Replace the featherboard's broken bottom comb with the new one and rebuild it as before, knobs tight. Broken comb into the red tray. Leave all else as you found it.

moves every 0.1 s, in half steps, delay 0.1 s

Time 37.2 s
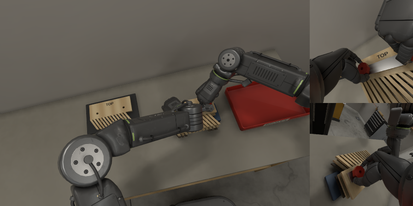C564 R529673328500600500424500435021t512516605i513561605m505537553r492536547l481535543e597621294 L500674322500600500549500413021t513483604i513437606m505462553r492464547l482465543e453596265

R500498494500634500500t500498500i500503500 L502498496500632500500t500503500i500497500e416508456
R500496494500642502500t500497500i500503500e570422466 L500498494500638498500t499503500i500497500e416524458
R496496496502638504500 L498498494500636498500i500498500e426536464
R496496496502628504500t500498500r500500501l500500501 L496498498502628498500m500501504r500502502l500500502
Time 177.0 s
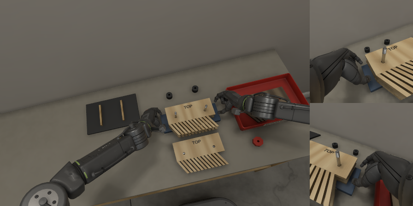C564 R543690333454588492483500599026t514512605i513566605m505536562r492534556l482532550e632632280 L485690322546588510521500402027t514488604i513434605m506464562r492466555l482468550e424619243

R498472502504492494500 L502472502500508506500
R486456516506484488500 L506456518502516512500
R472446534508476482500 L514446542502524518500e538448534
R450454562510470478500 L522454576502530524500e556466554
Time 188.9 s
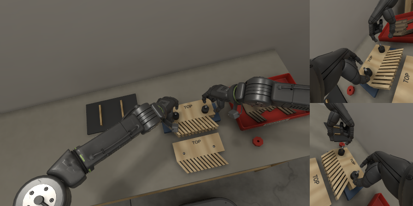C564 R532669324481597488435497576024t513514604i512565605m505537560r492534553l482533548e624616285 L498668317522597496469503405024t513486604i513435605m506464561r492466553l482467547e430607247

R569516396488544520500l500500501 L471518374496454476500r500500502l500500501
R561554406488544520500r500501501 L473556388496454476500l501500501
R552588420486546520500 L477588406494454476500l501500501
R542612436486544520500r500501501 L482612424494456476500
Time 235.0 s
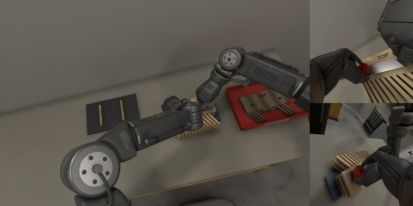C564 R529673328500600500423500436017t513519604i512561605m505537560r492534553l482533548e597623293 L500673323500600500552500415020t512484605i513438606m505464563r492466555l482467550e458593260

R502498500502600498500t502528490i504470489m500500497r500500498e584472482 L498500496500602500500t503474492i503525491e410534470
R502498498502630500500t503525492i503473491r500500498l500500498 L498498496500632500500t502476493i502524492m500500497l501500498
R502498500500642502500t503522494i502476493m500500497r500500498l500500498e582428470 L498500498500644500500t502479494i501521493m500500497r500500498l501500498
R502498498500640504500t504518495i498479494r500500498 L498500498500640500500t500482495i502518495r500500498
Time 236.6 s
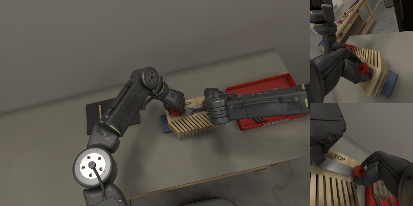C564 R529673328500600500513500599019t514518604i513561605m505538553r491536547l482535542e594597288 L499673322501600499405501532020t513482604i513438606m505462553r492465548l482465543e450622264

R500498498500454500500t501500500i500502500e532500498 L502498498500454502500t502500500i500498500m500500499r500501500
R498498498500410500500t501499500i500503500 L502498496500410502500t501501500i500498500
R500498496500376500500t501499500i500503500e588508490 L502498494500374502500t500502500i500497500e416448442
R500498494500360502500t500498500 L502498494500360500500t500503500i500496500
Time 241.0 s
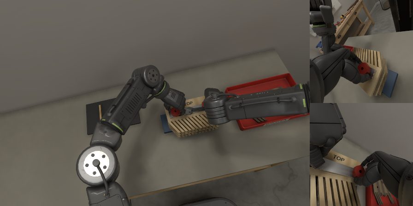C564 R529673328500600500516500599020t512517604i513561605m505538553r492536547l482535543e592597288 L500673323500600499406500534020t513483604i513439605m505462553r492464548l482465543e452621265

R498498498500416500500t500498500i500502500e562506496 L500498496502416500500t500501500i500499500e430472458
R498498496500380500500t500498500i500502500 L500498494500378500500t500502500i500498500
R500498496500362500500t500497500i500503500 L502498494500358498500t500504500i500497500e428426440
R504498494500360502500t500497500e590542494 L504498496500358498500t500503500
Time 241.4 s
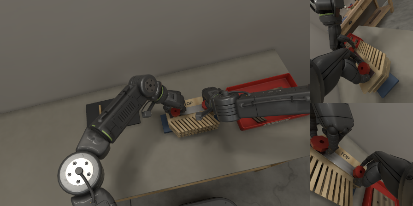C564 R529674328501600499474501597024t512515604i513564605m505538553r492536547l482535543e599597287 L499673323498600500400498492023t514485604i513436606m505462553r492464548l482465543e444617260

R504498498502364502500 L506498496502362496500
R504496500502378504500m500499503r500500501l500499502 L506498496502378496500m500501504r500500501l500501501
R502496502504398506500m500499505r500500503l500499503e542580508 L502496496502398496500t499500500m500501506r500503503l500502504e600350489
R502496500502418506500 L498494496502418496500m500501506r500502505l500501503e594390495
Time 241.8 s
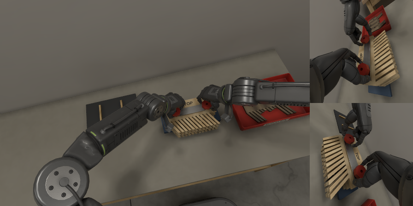C564 R529674328502600499417502556026t512512604i513566605m505537555r492536548l482534544e612603287 L500674323499600499430499428026t514487604i513434606m505463555r492464548l482465543e442599254

R502498498500428504500l501499502 L496494496502428498500t499500500m500500504l500501502e572432498
R502498498500432502500m500500502r500500502l501499502 L498496496500432498500m500500503r500500503l500500501e538472502
R500498498500414500500m500500502l500500501 L500498498500414500500r500500503l500500501e506512512
R500500498500390500500l500500501 L502498502502388500500m500500502r500500502l500500501e488548526
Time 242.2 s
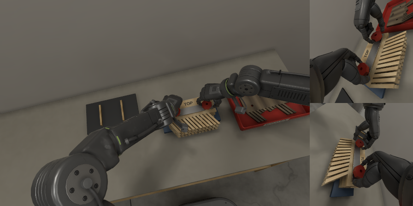C564 R529673328501600499402501520026t512512604i513566605m505537559r492536551l482533547e615614288 L500673322500600499464499407026t513487604i513434606m505463561r492466553l482466546e455584253

R500500498500368500500m500500502r500500501l500500501 L500498504504366500500r500500502l500500501e490574540
R498500500500360502500t500502500i499499500m500500503r500498504l500500503e386536529 L496496504506356500500t500498500i500502500l501501503e498558534
R498498498500386504500t501506500i500494500m500500502 L496496500504382500500t500495500i500505500
R498496496500424504500t501517497i501483497m500500499r500499501l501500500e424502512 L498496496502422500500t500499500i500502500
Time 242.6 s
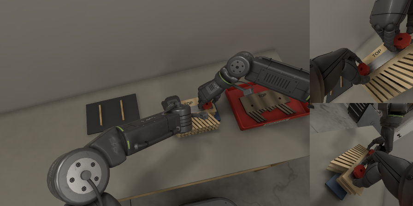C564 R529674329502600500411501455026t512513605i512566605m505537562r492535554l482533549e605623292 L500673323501600500531500405025t513487604i513435606m505463562r492466555l482467549e454592257

Rt502526493i503474493m500500497r500500498l501500498 Lt500498500i500503500
R502496496500492500500t503530489i505470488 L502498496500492502500t501488498i501513497m500500498r500500499l500500499
R502496498500536498500t502524493i504475492m500500497r500500498l500500498 L500500496500538502500t502477494i503523493m500500497r500500497l500500498
R500496500500584498500i505474492m500500497r500500498l500500498e570478486 L498500496500584500500t502472491i504528490e428522474
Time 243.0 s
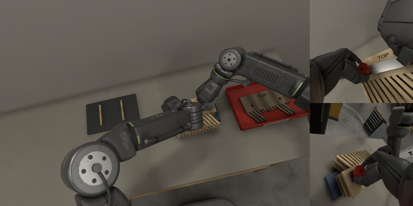C564 R529674328500600500423500436017t513519604i512561605m506537559r492534553l483533548e597623293 L500673323500600500551500414019t513483604i513440605m505463561r492466555l482467549e458594261

R502496500502622500500t502521494i504478494r500500498 L498498496500622500500t501479494i503522493m500500497l501500498
R502498500502640500500t501516496i502482496m500500497r500500498l500500498e592434470 L498498496500642500500t501481495i503520494r500500498l501500498
R502498498502640504500t502511498i500486497r500500498 L498500496500642500500t500484496i503517495m500500497r500500498
R502498498500632504500t501508498i500488497m500500498r500500498l500501498 L498498498502634498500t499488498i502514497r500500498l500500498
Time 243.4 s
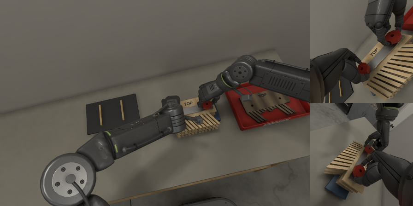C564 R529674329503600500400503491017t513520604i514562605m506537556r492534551l482533546e609618291 L500673322499600499493499400018t514481604i512439605m505463558r492466552l483467547e446597256

R502498498500624506500t500506499i500491499m500500498r500500498 L500498502502626496500t499491498i502513497m500500497r500500498l500500498e442580486
R504498496500614504500m500501498e466390476 L500498502504618496500t499493499i502513498r500500498e448618498
R504498494500610502500t499510498i500490498r499501499l500501499e468430486 L498498502502612496500t499493499i502511498m500500498r500500498l500499499
R502498496500612502500i501489498e480490502 L498498500502616496500m500499498r499499498l500499499
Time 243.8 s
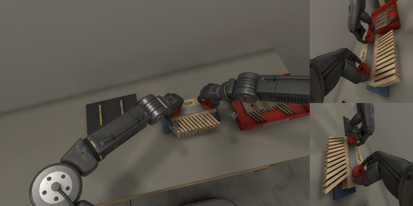C564 R529674328501600499416501555019t514518604i513562606m506537553r492534549l482534544e610600286 L500673322499600499432499427019t513483604i513440605m505463555r492467549l483467545e437606253

R502498498502626502500t500508498i501490498r500501499l500501499 L500500500500628498500
R502498500504638502500t501506499i501490498r500501499 L502500500500640498500i501510498l500499499e564572554
R500496500504646502500t501507499i500488498 L502500498500648496500r500499499e598544569
R498496500504628502500t501510498i501485497 L502500496500630496500t497492498l500499499e604506563
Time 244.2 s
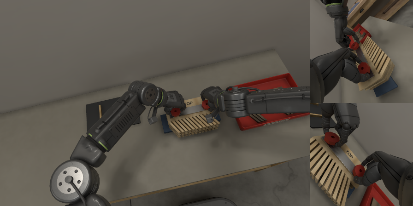C564 R529674328501600498468502595018t514519604i513562605m506538553r492536547l482535543e605598287 L499673323498600499401498485019t514482605i513439605m505462553r491466548l482466543e439621257

R500498498504588500500t500513497i501485497 L502498496500592496500i501512498r500499499e584484546
R500498498502548500500t500507499i501493499 Lt499496499i501506499
R502498498502516500500t500501500i500502500 L502498498500518500500t501500500i500499500r500501500
R500498498500478500500e512498498 L502498498500478502500t501501500i500498500r500501501l500501501e488484492
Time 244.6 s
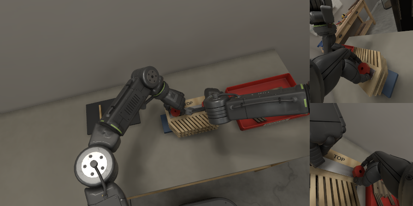C564 R529674328500600500515500599019t513517605i513561605m506538553r492536547l482535543e594598288 L499673323501600500406501533020t514483604i513439605m505462553r492465547l482465543e451621265

R498498498500432500500t501500500i500502500 L502498496500430502500t501501500i500498500
R498498496500390500500t501499500i500502500e578504490 L500498496500390502500t500502500i500497500e420456448
R500498494500366500500t500499500i500503500 L502498494500366500500t500503500i500497500
R502498494500358500500t500497500i500503500 L504496496502360498500e446412444
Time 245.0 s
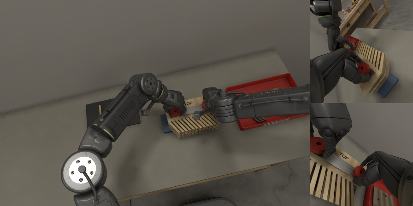C564 R529674328500600499481501598022t514515605i513563605m506538553r492536547l482535543e599598288 L499674323499600500400499499024t514485604i513436605m505462553r492466548l482466544e445618261

R504498496500364502500 L506496496502364498500i500499500
R502496500502374504500 L506496496502374496500m500501504r500500503l501501502e542354476
R502496502504392506500t500499500m500499503r500500501l500499502 L504498496502394496500t499501500m500501506l501502502
R502496502504410506500 L500496496502412496500m500501506l500501504e600370493
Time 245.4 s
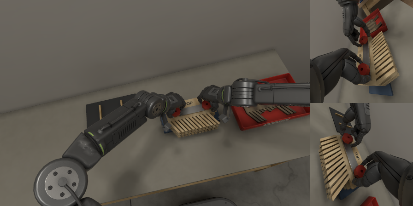C564 R529674327502600498421503561026t514513605i513566605m506538553r492536547l482535543e610600286 L500674322499600499426499433026t514487604i513434605m505463555r492466549l482467545e441602254

R502496500502424504500m500499504r500500503l500499503 L496496496502426498500m500500504r500500502l500500503e582412496
R502498498500430502500t499500500m500500505r500500503l501499503 L496496496500430498500m500500503e554454500
R500498498500416500500r500500503l501499503 L498498498500416500500r500500502l500500502e516498508
R500500498500392500500m500500503l501499502 L500498500502392500500m500500502e490538520
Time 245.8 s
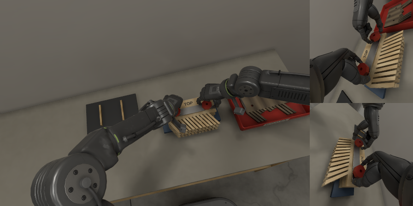C564 R529673328501600500403501523026t513513605i513566605m506536558r492536551l482534547e614611288 L500674322500600499459499409026t513487604i513434605m505463561r492466552l482467548e454584253

R500500500500372502500m500500502r500500502l500499502 L500498504504370500500r500500502e484572536
R498500500498360502500t500502500i500499500m500500503r500498504l500500502 L498494506506358500500t499499500i499501500r500500503l501500501e498584546
R498498498498382504500t500505499i500496499m500500502l500500502e400532521 L496494502504382500500t500495500i500504500r500500502
R498496496498420504500t501514498i501487498m500500499r500499501l500501500 L496496498502420500500t500499500i500501500e518542530
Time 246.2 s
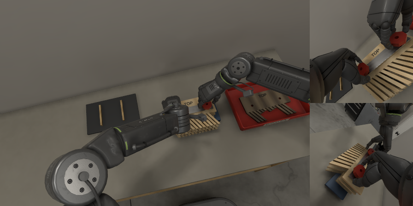C564 R529674329502600500409501459025t513514605i513566605m506536562r492534554l482533549e606621291 L500674323500600499524499403026t513487604i513434605m505463562r492466555l482467549e453592257

R500496494500460502500t501522495i502478495m500500497r500500497l500500498 Lt500496500i500504500
R502496496502488500500t503531489i504469489r500500497l501500498 L502498494502488500500t500490499i501509499m500500499r500500499
R502498496502532498500t503532487i505468487m500500497l501500498e526490496 L500498496500532500500t501480495i502520495m500500497r500500498l500500498
R502498498502578498500m500500497r500500498l501501498e568474486 L500498498500578500500t503471490i504528490
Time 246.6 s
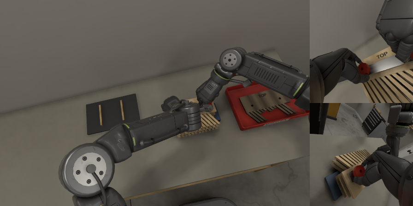C564 R529674329500600500422500438017t513519604i513561605m506537559r492534552l482533548e597623293 L500673323500600500547500412019t513483604i513439605m505463562r492466555l482467550e455596261

R502498498502618500500t503528490i503471490r500500498l500500498 L498498498500618500500t502477493i503523493m500500497r500500498
R502498500500638502500t503523492i504475492m500500497r500500498l500500498e588438472 L498498498500636500500m500500497r500500498l501500498
R502498498500640504500t503518495i501481495r500500498l500500498 L500500498500640500500t502480495i501520494r500500498e422544464
R502498496500634504500t505512497i495486497m500500498r500500498 L500498498502634498500t501483496i502517496m500500497r500500498l501499498
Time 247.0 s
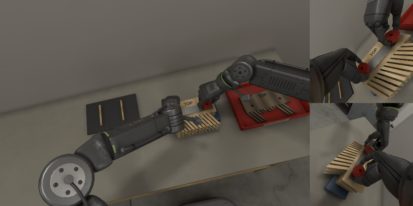C564 R529674329502600500400502492016t510520604i519561605m506537556r492534550l482533545e609618290 L499673322500600499490499401017t514481604i513440605m505463558r492466552l483467547e445598256

R500498496502626504500t505509498i496489498m500500498r500501498l500501498 L500498500502626496500t500489497i501513497r500500498l500500498e444584486
R502498496500616504500t503507499i498492499e448370470 L498498502504616496500t500492499i500510498m500500498r500500498l500500498
R504498496500606502500t500507499i499494499m500501499e450412480 L500498502502608496500t500495499i500508499m500500498r500500498l500500498
R504498496500608502500i500495499r499501500e472476498 L500498500502610498500i501506499m500499498r500499498l500499499
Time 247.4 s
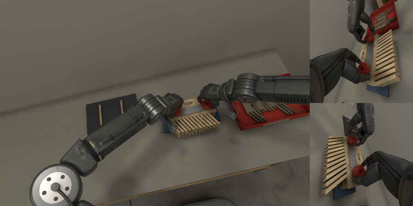C564 R529674329501600500417501556019t515518604i513561605m506537554r492534548l482534543e609598286 L499673323499600499430499428019t514482604i512439605m505463555r492466550l482467545e436608253

R502498498500620502500i501493499e476518514 L502500500500622498500t498495499m500499500
R502498500504634502500t500507498i501489498m500500501 L502500500500634498500t496495499m500500501r499499500l500499500
R500498502504644502500t501511498i502484497 L502500498498644496500t496493498i501510498e592550564
R498496500504628502500t501513497i502483497m500500499r500501499e432506514 L502500496498628496500t497488497i502514497r500499499e600520561
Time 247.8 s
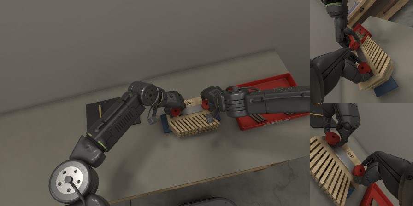C564 R530674328501600498466502594018t514519604i513563605m506537554r491535548l482534543e604596286 L499673323499600500401499485019t515482604i513438605m505463554r492465549l482466544e439621257

R498496498504588500500t500516496i502484496e432500508 L502498496500588496500t497487497i502516496m500500499r500499499l500499499
R500498498t500515496i501488497l500501500 L504498496500546498500t499485496i503519495
R500498498t500512497i500491498 Lm500499498r500499499
Rt501510498i500492499 Lt499484496
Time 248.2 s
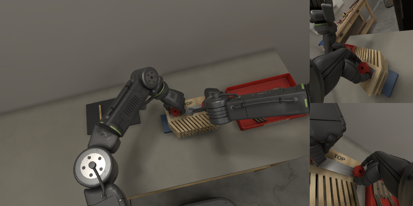C564 R529674328500600500513500599019t513518605i513560605m506537553r491536547l482535543e593596288 L499674323501600500405501531018t514481604i513439605m505463554r492464548l482465543e450623264

hold
hold
Rt501509499i501493499 Lt500484497i502516496
Rt501507499i501495499m500500501 Lt500485497i501515496
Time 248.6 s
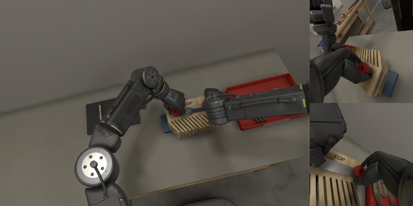C564 R529674328500600500514500599019t513517604i512561606m506537553r491536547l482535543e592596288 L499674323501600500405501532019t513482604i513439605m505462553r492464547l482465543e451623265

Rt501505499i501497499m500500502r500500501l501499501 L502498496
Rt501504499i500498499m500500503r500499502l501499502 Lt500487497i501513497
Rt501505499i500497499m500499503r500499503 Lt500488498i501512498
Rt501510498i500493499l500499502 Lt500489498i501511498
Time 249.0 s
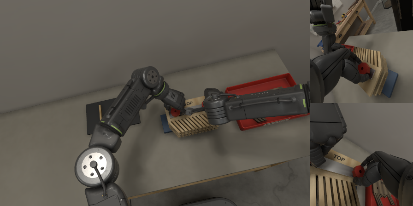C564 R529674328500600500514500599020t513517604i513562605m506537555r491535549l482534544e592596288 L500674323500600500405500532019t512482604i513440605m505462553r492464547l482465543e451623265

Rt501516496i501487497r500500501
Rt502523494i502480495m500501499r500500499l500500499 Lt500491498i501509498
Rt502522494i503482495m500500498r500501498 Lt501493499i501507499
Rt502519496i503483496 Lt501494499i501505499m500501501
R502498498500504502500t501517496i502486496m500500498r500501498l500501499 L502498498500504500500m500501502r500501501l500501501e512494506
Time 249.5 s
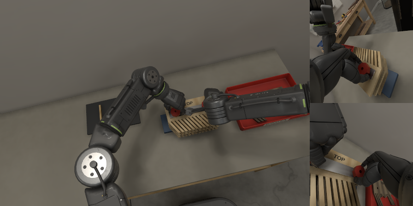C564 R529674328500600500514500599018t513518604i512560605m506537555r491535549l482534545e592596288 L500673323500600500405501532020t512483604i513440605m505462553r492464547l482465543e451623265

R502498498500506502500t501513498i501489498 L502498498500506500500t500495499i500505499l500500501e516486508
Rt500505499i500496499m500501500r500499500 Lt500498500i500502500m500499500e516484508
R502498498500494500500t500500499i501500500m500500501r500500501l500499501 L502498498500494500500t500501500i500499500m500499498r500499499l500499499
R500498498500456500500t500499500i500501500r500500501 L502500496500456500500t499501500i500498500l500500499
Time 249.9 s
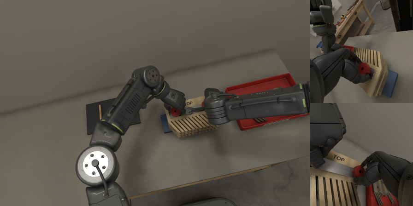C564 R529674328500600500516500599019t513517605i513561605m506537554r491536548l481535544e592596288 L500673323500600500406501534020t513484604i513439605m505463554r492465548l482465544e452621265

R498498498500412500500t500499500i500501500e564508496 L502500496500412502500t499502500i500497500m500500499
R498498496500376500500t500499500i500502500 L500498494500378502500t500502500i500497500e414454442
R500498494500360500500t500497500i500503500e598534493 L502496494502362500500t500503500i500497500
R504498494500360500500i500503500 L504496494502360498500m500501504r500502502l501501503e460404450
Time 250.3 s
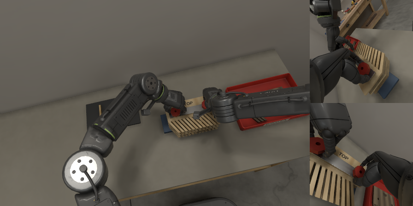C564 R529674328500600499482501598022t513515604i513563605m506537555r492536549l481534545e600597287 L500674323499600499400499500024t512486605i513436605m505462553r492464547l481465543e444617260

R504498498502366502500 L506498496502366496500m500501506r500502503e512368466
R504498500502380504500m500500501e554568504 L506498496502382494500i500499500m500501506r500503504l500501502
R502496502502400506500 L502496496502402496500m500500505r500501505l500501504e600350491
R502496500502416506500 L498494496502418498500t501500500m500500504e596386495
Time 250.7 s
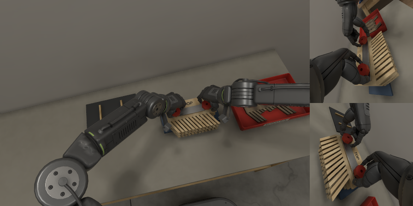C564 R529674328502600499421503561026t513513604i513566605m506537555r492536549l481534545e612603286 L500674322499600499425498434027t512488605i513434605m505463558r492466550l482466546e442599254

R502498498500428504500i500499500r500499501 L496494498502428498500e572430498
R500498498500428502500m500500501l501500501 L498498496500430498500r500500502e538472502
R500500498500408500500m500499502r500500502 L500500498500410498500l500500501e502516512
R500500498500384500500r500500501 L500500502502386500500e486552526
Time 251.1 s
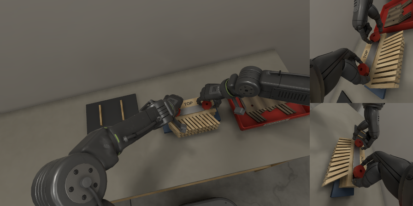C564 R530674328501600500403501523026t513513604i513566605m506537556r492535550l481534545e615614288 L500674322500600499459499409027t513488605i513434605m505463562r492466554l482467549e455584253

R500500500500364502500r500500501l500500501 L498496504504364500500e490574540
R498498498500362504500t500503500m500500505r500499505l500499505e384536531 L496494504506362500500t500497500i500503500m500500501
R498498498498392504500t500507499i501493499r500499504l500499504 L496494500504392500500t500495500i500505500
R498496496500432502500t501516497i502483497m500501501r500499501l500500501e428502510 L498496496502432500500t501485498i502514498m500500498r500499498l501500499
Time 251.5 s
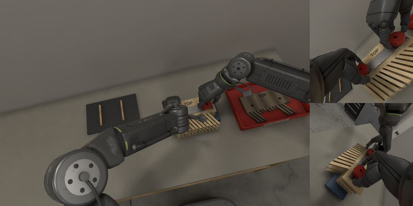C564 R529674329501600500409501459026t513513604i513566605m506536558r492535552l482533547e604623292 L500674323500600499522499402026t513488605i513434605m505463562r492467555l482467550e454592258

R500496496500470500500t502526493i503474493m500500498r500500498l501500498 Lt500496500i500503500m499500500r500499500l501500500e516512514
R502496496502500500500t503534487i505465486 L502498496500500502500t501492499i501508499
R502498498502546500500t503533487i504467486m500500497r500500498l501501498e538486496 L500498496500546500500t502482496i502519495m500500498r500500499l500500499
R502498500502592500500t503532487i505468487r500500498l501500498 L500498498500592500500t503475492i503526491r500500498l500500498e420532472
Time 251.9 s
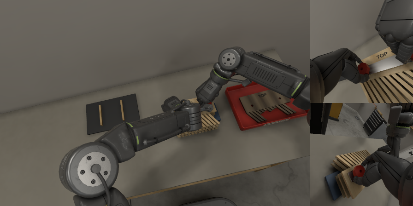C564 R529674328500600500424500436017t513519604i513561605m506536559r492534553l482533548e596623293 L500674323500600500548500412020t512483605i513438605m505463562r492466555l483467549e457594260

R502498500500626500500t503527490i504473490m500500497r500500498l500500498 L500498496500626500500t502480494i502522493
R502498498500642500500t502521493i502477493m500500497r500500498l500500498e586436472 L498500498500640500500t501482496i502519495m500500497r500500498l501500498
R502498498500640502500t501515496i501483496r500500498l500500498 L498500498500640500500t501487497i502516496r500500498l501500498
R502498496502634504500t502510498i497487497m500500498r500500498e512378470 L500498500502632498500t500491498i502512498m500500497r500500498e440556478
